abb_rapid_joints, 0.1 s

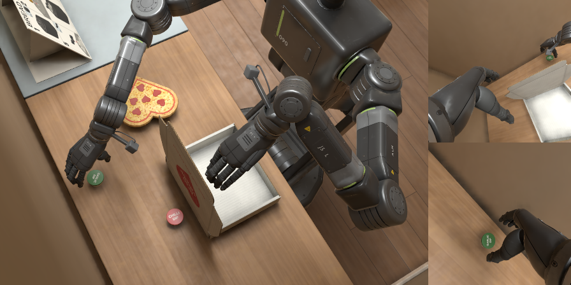R joints 77 18 -86 58 -124 51 -141, 668 -88 91, 0 0 -100, 98 19 0, 88, tips 15 -4 124, 21 99 126, 4 98 125, -12 99 122, -28 99 105. L joints 102 47 -58 113 78 -108 59, 434 198 437, 0 0 -100, -100 0 0, 96, tips 15 12 123, 21 -106 124, 4 -106 125, -13 -107 122, -28 -104 102. Torso joints 310. Base. Camera 767 481 1464, -29 -30 -91, -82 57 7
T_ROB_R: MoveAbsJ [77.0,17.8,-85.7,58.3,-124.4,51.2,-140.8], vmax, fine, tool0;
T_ROB_R: g_MoveTo 87.7;
T_ROB_R: Set_thumb [14.9,-4.5,124.2];
T_ROB_R: Set_index [21.0,98.6,125.6];
T_ROB_R: Set_middle [4.0,97.8,125.3];
T_ROB_R: Set_ring [-12.4,98.8,121.7];
T_ROB_R: Set_little [-28.3,98.8,105.3];
T_ROB_L: MoveAbsJ [102.4,47.0,-57.9,113.1,77.9,-107.7,59.2], vmax, fine, tool0;
T_ROB_L: g_MoveTo 96.0;
T_ROB_L: Set_thumb [15.1,12.0,123.1];
T_ROB_L: Set_index [21.1,-105.7,124.2];
T_ROB_L: Set_middle [4.0,-106.2,125.3];
T_ROB_L: Set_ring [-12.5,-106.9,121.5];
T_ROB_L: Set_little [-28.1,-104.4,102.2];
Set_torso [309.6];
Set_base [0.0,0.0,0.0];

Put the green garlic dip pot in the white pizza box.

T_ROB_R: MoveAbsJ [75.9,17.3,-86.0,56.7,-124.7,49.7,-141.2], vmax, fine, tool0;
T_ROB_R: g_MoveTo 83.6;
T_ROB_R: Set_thumb [14.9,-0.4,124.2];
T_ROB_R: Set_index [21.0,96.6,125.6];
T_ROB_R: Set_middle [4.0,94.8,125.2];
T_ROB_R: Set_ring [-12.4,95.7,121.7];
T_ROB_R: Set_little [-28.2,98.9,105.7];
